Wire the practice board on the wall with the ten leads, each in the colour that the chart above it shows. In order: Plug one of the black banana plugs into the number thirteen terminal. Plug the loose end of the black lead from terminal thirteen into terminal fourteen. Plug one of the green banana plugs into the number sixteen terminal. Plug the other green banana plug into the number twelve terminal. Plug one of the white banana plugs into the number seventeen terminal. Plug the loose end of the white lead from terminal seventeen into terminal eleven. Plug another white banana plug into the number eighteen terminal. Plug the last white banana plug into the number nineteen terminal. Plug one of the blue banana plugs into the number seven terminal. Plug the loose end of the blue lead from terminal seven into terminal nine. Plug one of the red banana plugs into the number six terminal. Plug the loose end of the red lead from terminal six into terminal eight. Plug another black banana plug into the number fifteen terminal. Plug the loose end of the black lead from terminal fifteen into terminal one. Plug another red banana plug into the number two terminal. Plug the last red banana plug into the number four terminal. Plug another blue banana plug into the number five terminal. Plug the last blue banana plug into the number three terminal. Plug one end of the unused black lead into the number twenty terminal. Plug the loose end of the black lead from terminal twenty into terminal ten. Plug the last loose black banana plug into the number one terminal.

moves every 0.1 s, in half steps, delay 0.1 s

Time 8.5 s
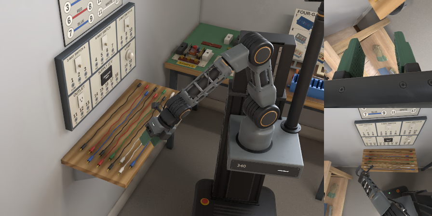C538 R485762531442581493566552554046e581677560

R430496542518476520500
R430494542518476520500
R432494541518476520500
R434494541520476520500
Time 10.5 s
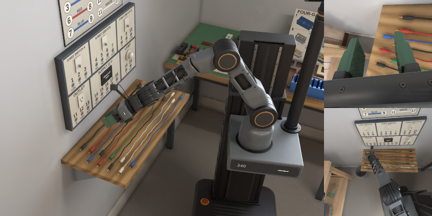C538 R443760557417553485501530595046e557688567

R463526524520476511500
R469538517519474509500
R476544511519474509500
R480548510519472507500
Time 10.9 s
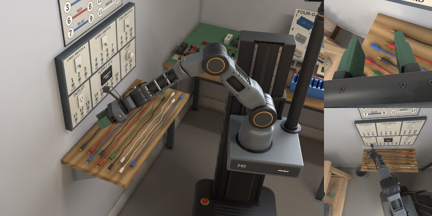C538 R435767562416549476481514597046e548694571

R483550507516472506500
R485550506516472506500
R483548507517472508500
R477550508512476507500
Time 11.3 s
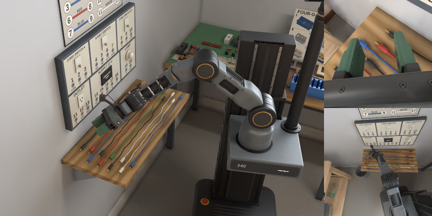C538 R431778564420549465460500592046e541703574

R468554513507482504500
R465550516505490503500
R465540516
R475524513
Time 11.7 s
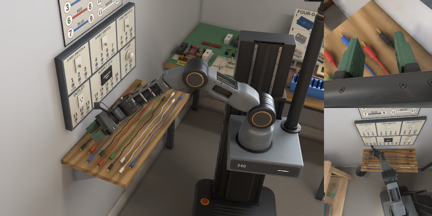C538 R424789567423549459450493586046e533715578

R489510507
hold
hold
hold
R485514492500498500483
